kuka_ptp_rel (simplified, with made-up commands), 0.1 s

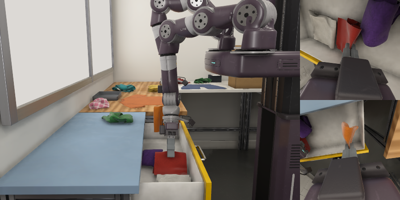R joints 10 44 34 117 -1 -16 -10, 303 -234 854, 2 0 -100, 0 -100 0, 3. L joints -44 91 -4 99 116 -20 -71, 303 46 730, 3 38 -92, 2 -92 -38, 6. Torso joints 812. Base. Camera 376 994 1136, 1 -98 -19, -100 -1 -1

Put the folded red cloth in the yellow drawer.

R: GRIP(0.0)
L: PTP_REL {A1 -1.07, A2 1.45, A3 -0.86, A4 -1.93, A5 4.33, A6 -1.65, A7 -3.47}
L: GRIP(5.5)
